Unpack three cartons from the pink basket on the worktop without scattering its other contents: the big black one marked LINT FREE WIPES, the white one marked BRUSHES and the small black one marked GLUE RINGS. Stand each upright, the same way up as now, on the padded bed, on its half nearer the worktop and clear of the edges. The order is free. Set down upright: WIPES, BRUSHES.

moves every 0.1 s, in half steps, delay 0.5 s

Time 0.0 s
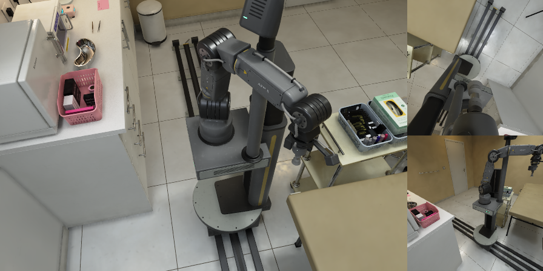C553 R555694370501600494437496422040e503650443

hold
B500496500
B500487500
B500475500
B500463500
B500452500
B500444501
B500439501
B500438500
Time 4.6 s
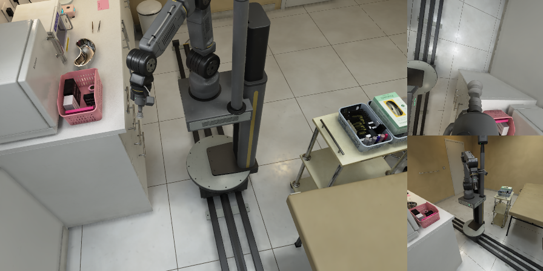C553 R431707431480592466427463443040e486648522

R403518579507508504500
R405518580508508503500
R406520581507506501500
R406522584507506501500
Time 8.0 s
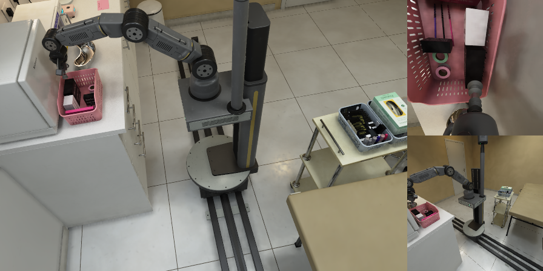C553 R330737520483599499413485452040e425676521

hold
hold
hold
R500488500
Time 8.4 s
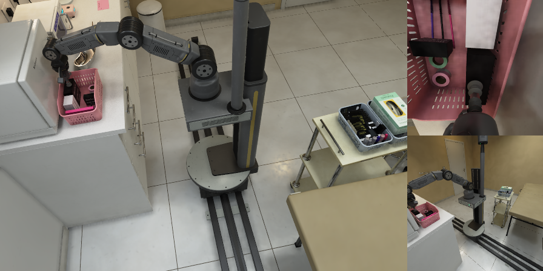C553 R329751521493600499412493453000e419685521

R503470500
R510446501500500506500
R518432502500500508500
R528424503500500511500
R538420504500500517500
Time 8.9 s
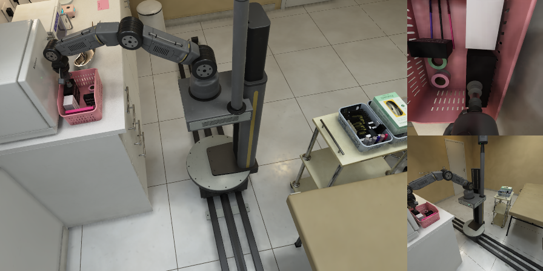C553 R329752521493600499412493452000e419685521

R545418506500500523500
R545420506500500523500
R540430503500500520500
R533442502501500516500
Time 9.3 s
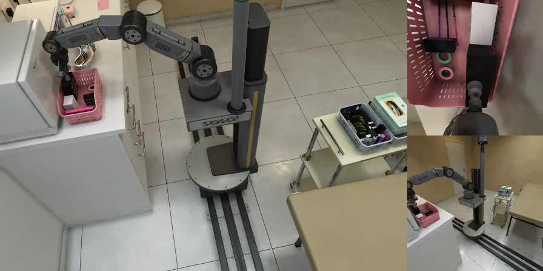C553 R332739521488599499413489452000e423679521

R524456502500500511500
R516472502500500508500
R508486503
hold
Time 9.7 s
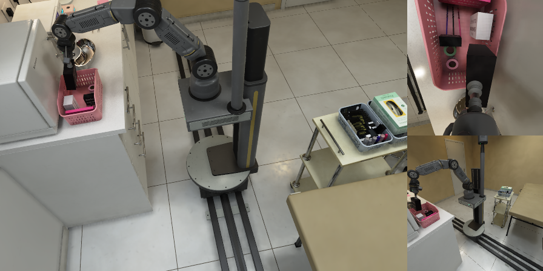C553 R341724522474597498415477452000e440663522

hold
hold
B500501501
B500502506
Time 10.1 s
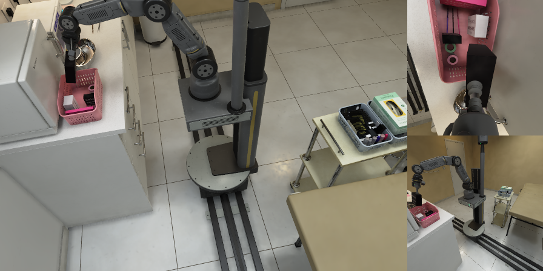C553 R346713523465593499418468452000e450657523

B500504515
B500507527
B501511539
R500500497 B501514548
B501516556
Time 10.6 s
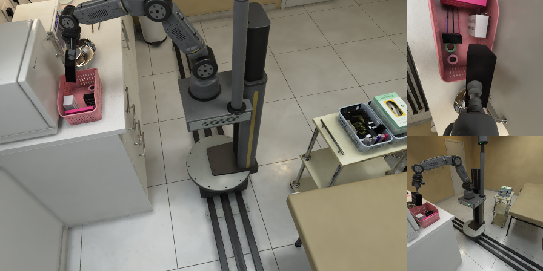C553 R347713523465594499418468452000e451657523

B502518564
B503520570
B505521574
B506521576
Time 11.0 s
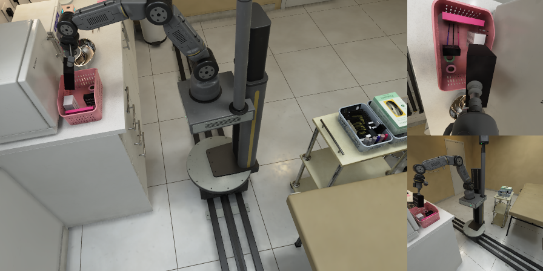C553 R348713508465594496422468446000e452657516

B507521576
B509520575
B510519573
R500500500498500501500 B509517569
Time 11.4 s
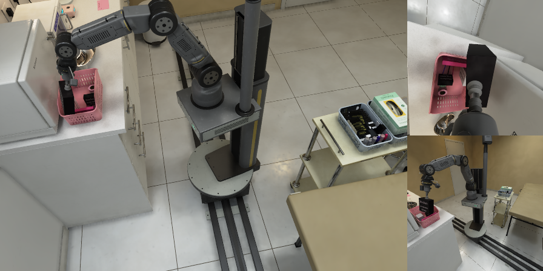C553 R355713476466594490432468434000e457657498

B509515563
B509513555
B508510546
B507507536
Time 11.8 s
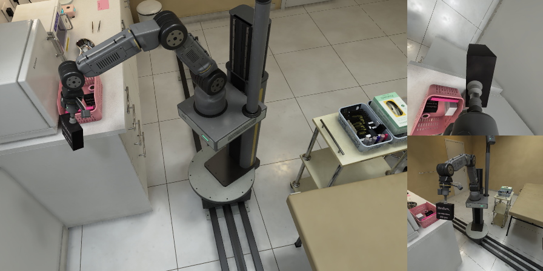C553 R371713433469594483449468420000e465657478

B505505526
B502503515
hold
hold
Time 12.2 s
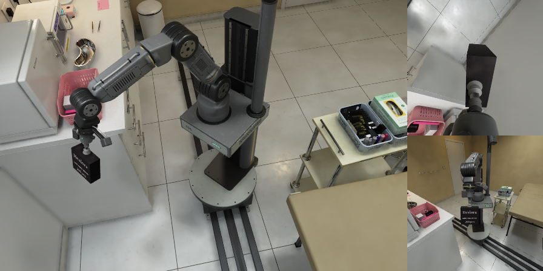C553 R393713395474593476468468411000e473656463

hold
hold
R518504498498498500500
R540510496498496500500
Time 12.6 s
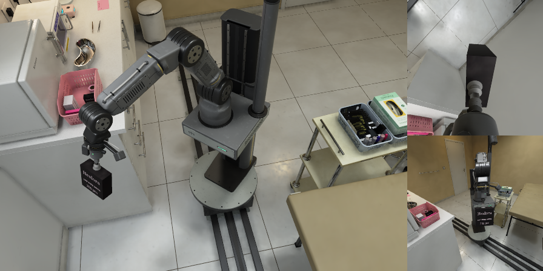C553 R404713382476593474476468408000e477657457

R564516495498494498500
R582522493496490498500
R600528491496488498500
R612530491496488498500
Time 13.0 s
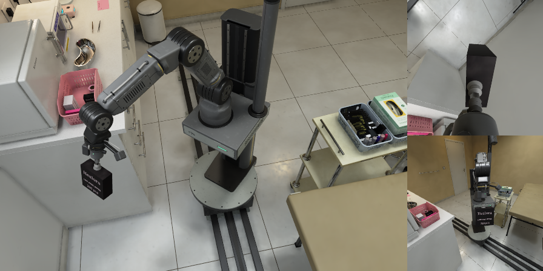C553 R404713383476593473476468408000e477656457

R618534489494486496500
R620534491494486496500
R620534491496486496500
R620534491496486496500
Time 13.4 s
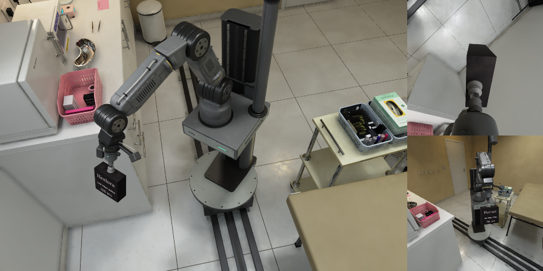C553 R417717381478593470480466408000e483653461

R620536493496486496500
R620536495496484496500
R618538495498484496500
R618538495498484494500
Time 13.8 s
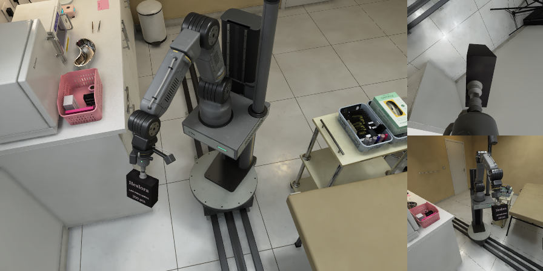C553 R442724379483592465489462408000e491650469

R618538497498484494500
R618540497500484494500
R618540497500484494500
R618540497500484492500
